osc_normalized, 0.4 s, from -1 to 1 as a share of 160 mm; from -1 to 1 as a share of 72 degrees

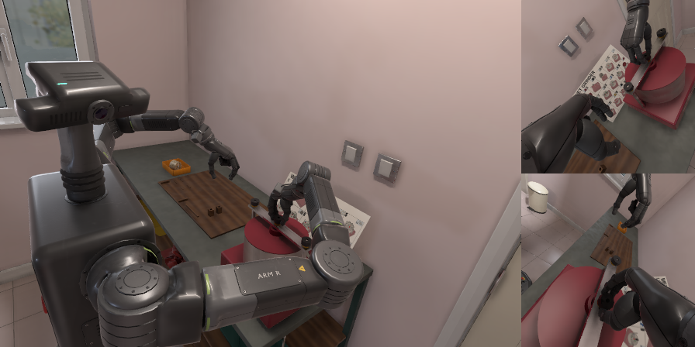R 500 19 287, 0 -1 -100, 5 100 -1, 23, tips 14 27 124, 24 65 126, 6 64 125, -10 40 59, -21 40 53. L 433 267 347, 0 0 -100, -89 46 0, 44, tips 15 -17 124, 24 -76 126, 6 -76 125, -10 -40 66, -21 -39 59. Base. Camera -46 -549 812, 56 71 -43, 80 -59 8

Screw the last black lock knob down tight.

[-0.001, 0.000, -0.001, 0.004, 0.001, -0.515, 0.84, 0.000, 0.000, 0.000, 0.000, 0.000, 0.000, 0.000, 0.000, 0.000, 0.000, 0.000, 0.000, -0.002, 0.007, -0.011, 0.000, 0.002, 0.000, 0.000, 0.000, 0.000, 0.08, 0.000, 0.000, 0.000, 0.000, 0.000, 0.000, 0.000, 0.000, 0.000, 0.000, 0.000, 0.000, 0.000, 0.000, 0.000, 0.000, 0.000, 0.000]
